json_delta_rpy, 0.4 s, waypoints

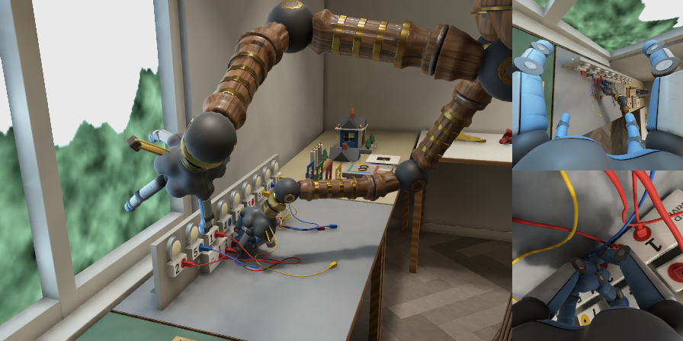R 827 -79 30, 63 1 -77, 77 0 63, 0, tips 0 18 153, 5 -12 167, 0 -23 110, -9 -15 171. L 704 455 439, 61 -61 -51, 56 -13 82, 195, tips 0 110 179, 110 0 179, 0 -110 179, -110 0 179. Base. Camera 187 1275 747, 37 -88 -29, -93 -38 -3

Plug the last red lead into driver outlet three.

{"right": {"position": {"x": -9.3, "y": -3.5, "z": 1.6}, "rotation": {"roll": -0.4, "pitch": -0.5, "yaw": 0.1}, "thumb": {"thumb_x": 0.0, "thumb_y": 5.0, "thumb_z": -7.0}, "index": {"index_x": -11.8, "index_y": 14.4, "index_z": -6.7}, "middle": {"middle_x": 0.0, "middle_y": -2.8, "middle_z": 4.0}, "ring": {"ring_x": 15.3, "ring_y": 15.9, "ring_z": -9.4}}, "left": {"position": {"x": 0.0, "y": -0.7, "z": 0.2}, "rotation": {"roll": 0.1, "pitch": 0.0, "yaw": -0.1}}}
